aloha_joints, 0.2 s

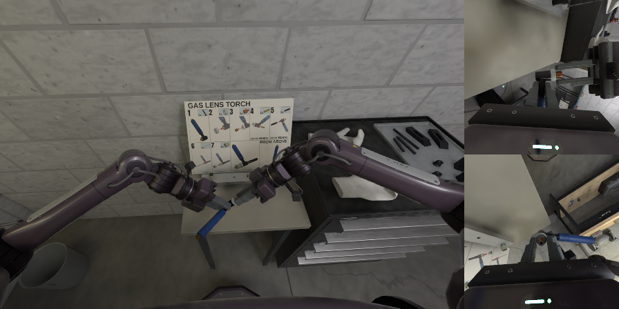R joints 57 54 -70 111 -58 14 75, 406 -44 132, -11 71 -69, -89 24 39, 22. L joints 41 45 -55 109 -64 7 -48, 386 4 117, -14 -76 -64, -3 -64 77, 13. Torso joints 803. Base. Camera 134 -4 652, 66 -4 -75, -6 -100 0
[0.709, 0.793, -0.957, 1.909, -1.117, 0.124, -0.835, 0.11, 0.999, 0.942, -1.227, 1.937, -1.008, 0.243, 1.316, 0.20, 0.803, 0.000, 0.000, 0.000]

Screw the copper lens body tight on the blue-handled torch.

[0.710, 0.793, -0.956, 1.909, -1.118, 0.125, -0.834, 0.00, 1.032, 0.950, -1.270, 1.939, -0.980, 0.258, 0.881, 0.20, 0.803, 0.000, 0.000, 0.000]
